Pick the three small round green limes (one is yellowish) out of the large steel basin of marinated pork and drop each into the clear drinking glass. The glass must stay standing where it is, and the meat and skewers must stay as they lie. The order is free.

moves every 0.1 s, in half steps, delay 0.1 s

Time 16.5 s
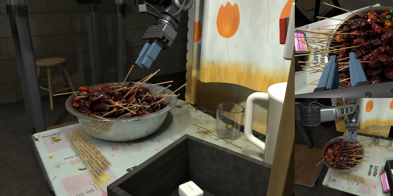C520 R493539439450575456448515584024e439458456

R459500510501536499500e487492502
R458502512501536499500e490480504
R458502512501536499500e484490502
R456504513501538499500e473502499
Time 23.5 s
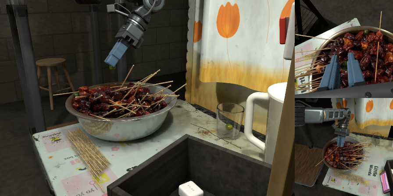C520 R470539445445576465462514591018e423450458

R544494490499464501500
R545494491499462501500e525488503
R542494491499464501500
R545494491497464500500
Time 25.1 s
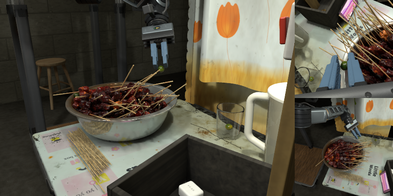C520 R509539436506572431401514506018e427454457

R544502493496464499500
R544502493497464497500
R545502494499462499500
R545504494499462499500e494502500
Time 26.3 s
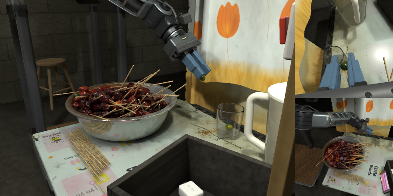C520 R541545431558568455429515432018e429458456

R558536492500464497500
R558546492500468497500
R554554494499478499500
R542556494499488499500
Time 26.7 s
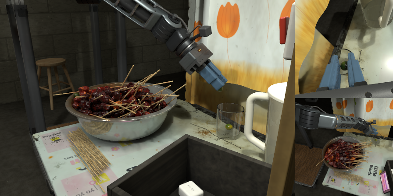C520 R554554429569567472450516415018e438463455

R528552497500496500500
R516540498
R508520500
hold
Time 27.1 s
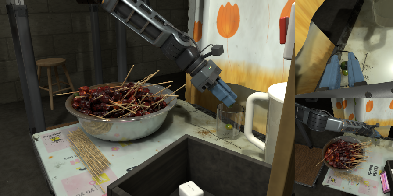C520 R561566428570567476455515412018e447473454

hold
hold
R499496501500500500510
R499496501500500500508
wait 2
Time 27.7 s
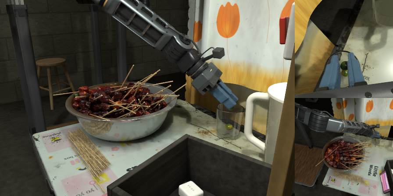C520 R561566428570567475454515412020e447473454

hold
hold
hold
hold
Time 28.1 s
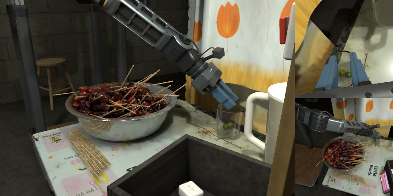C520 R561566428570567475454515412026e447473454

hold
hold
hold
hold
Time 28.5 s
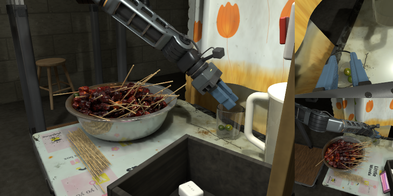C520 R561566428570567475454515412026e447473454

hold
hold
hold
R490474502
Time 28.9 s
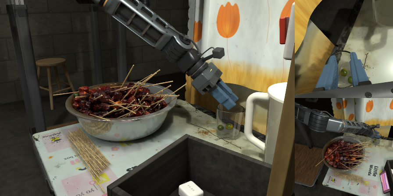C520 R561566428570567475454515412026e447473454

R479448504
R463430506500506500500
R451428510499514501500
R434432513497524503500
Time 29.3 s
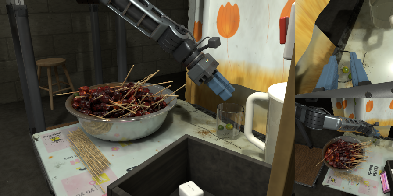C520 R557557429570567474453515413026e442465455

R425440516500530503500
R422454516500534503500
R422464516499534504500
R425474516499534504500
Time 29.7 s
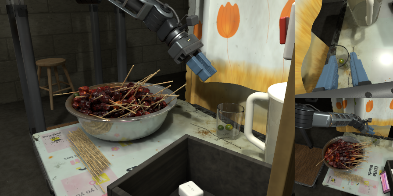C520 R539544432560568458433513427026e426455457

R427478515499536504500
R431484516499536504500
R432488518499536504500e480500503
R435488520497536503500e475524497
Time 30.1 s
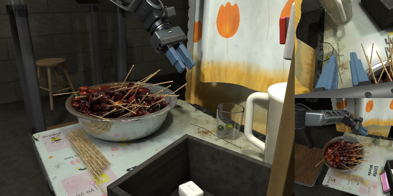C520 R525540435547569445418511444026e421452458

R434490522499538504500e477530495
R435494520499536504500e491514497
R437496522499536504500
R437498525499536504500
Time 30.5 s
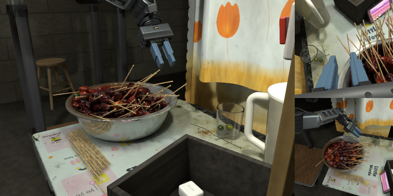C520 R511539439529570434406508468026e416456458

R438498526499536504500
R435502526499538504500
R435504529499538504500
R434506530499536504500
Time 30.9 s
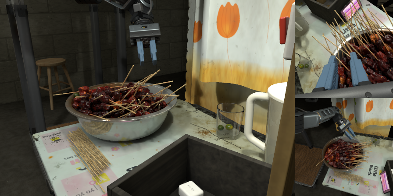C520 R495539445506569428400505497026e417457457

R434506530499536504500e518498498
R431508530499538504500e518496498
R427510532499538504500
R421514535500536506500e497520497
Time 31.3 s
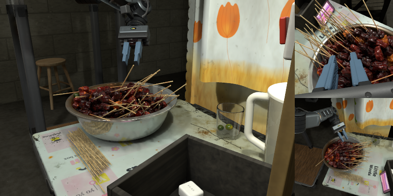C520 R481540452485568428403503524026e418458457

R418516535500536506500e496506499
R418520535500532503500e501486504
R420522533500528503500e496488504
R431518528500518503500
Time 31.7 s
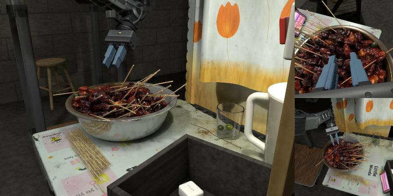C520 R463545459466567434411501546026e417457457

R448516522500510503500
R470510513
hold
hold
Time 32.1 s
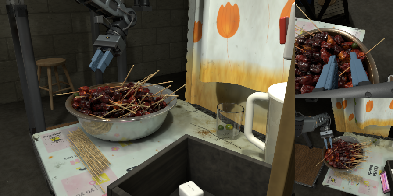C520 R454548462461567436415500552026e413459457

hold
R477506486
R453516471
R439524465500500497500
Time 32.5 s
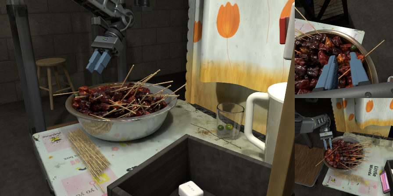C520 R450549460460566437415499553026e411459458

R443528467
R452528472
R466524481
R482512490
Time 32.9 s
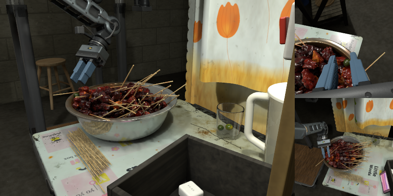C520 R439556453461567437415500553026e398459462

R494502497
Re507494499
hold
hold
